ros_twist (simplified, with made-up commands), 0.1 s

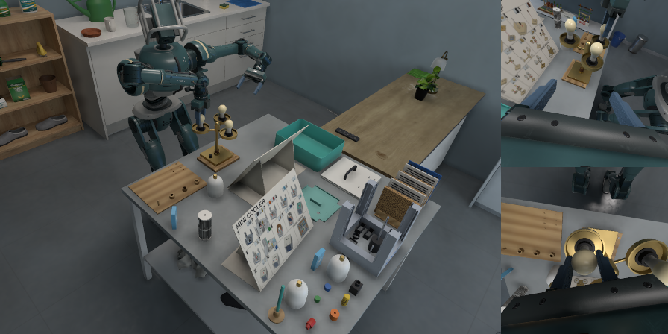R 397 -76 260, -2 -1 -100, -35 94 0, 41. L 394 263 309, 14 -81 -57, -99 -17 0, 99. Base. Camera 1526 -1063 1193, -48 61 -63, 74 67 8

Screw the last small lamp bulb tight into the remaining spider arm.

right_twist: {linear: {x: 0.000, y: 0.000, z: 0.000}, angular: {x: 0.02, y: 0.01, z: -0.03}}
right_gripper: {position: 0.051}
left_twist: {linear: {x: 0.000, y: 0.000, z: 0.000}, angular: {x: 0.00, y: 0.00, z: 0.00}}
left_gripper: {position: 0.099}
cmd_vel: {linear: {x: 0.000, y: 0.000}, angular: {z: 0.00}}
